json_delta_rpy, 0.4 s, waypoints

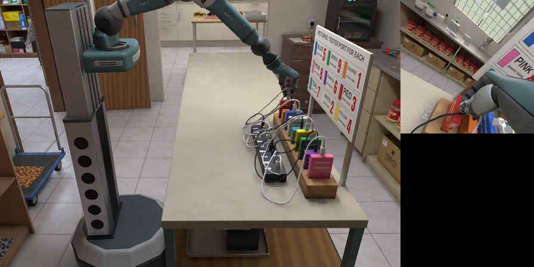R 786 -116 155, 8 5 -100, 96 -27 6, 1, tips 12 36 125, 16 57 127, 7 46 62. Base. Camera 371 -1413 639, 3 89 -45, 100 -4 -1

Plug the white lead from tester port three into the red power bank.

{"arm": {"position": {"x": 0.1, "y": 1.5, "z": -2.1}, "rotation": {"roll": -0.2, "pitch": 0.2, "yaw": -0.2}, "grip": 0.00, "thumb": {"thumb_x": 4.0, "thumb_y": 11.5, "thumb_z": -3.0}, "index": {"index_x": 2.0, "index_y": -11.5, "index_z": -3.4}, "middle": {"middle_x": 0.0, "middle_y": -1.1, "middle_z": 1.6}}, "base": {"forward": 0.1, "left": 0.0, "turn_left": 0.0}}
